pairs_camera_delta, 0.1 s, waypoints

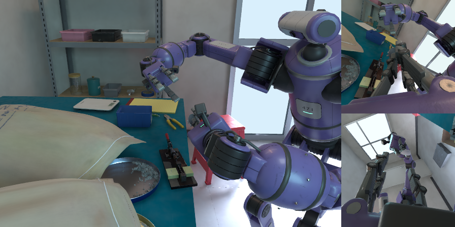R 1 -79 895, 37 45 -82, 42 71 57, 56. L 80 21 755, -14 -27 95, 79 -61 -6, 4. Camera 528, 1 -93 -37

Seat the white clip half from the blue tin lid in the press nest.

R: position x=-20 y=-14 z=+30 rotation rx=+0.4 ry=+0.1 rz=-0.1 | L: position x=-2 y=+9 z=+11 rotation rx=-8.2 ry=+4.3 rz=+1.1 grip=-4
